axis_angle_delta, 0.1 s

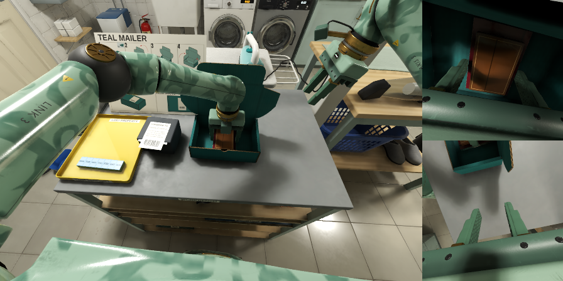R 546 -228 225, 0 26 -96, 100 2 1, 41. L 515 2 34, 1 0 -100, 3 -100 0, 80. Base. Head 6 53. Camera 133 8 526, 59 7 -80, 11 -99 0

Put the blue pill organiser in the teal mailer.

right position: 0.0 0.0 0.0
left position: -0.1 0.2 2.6
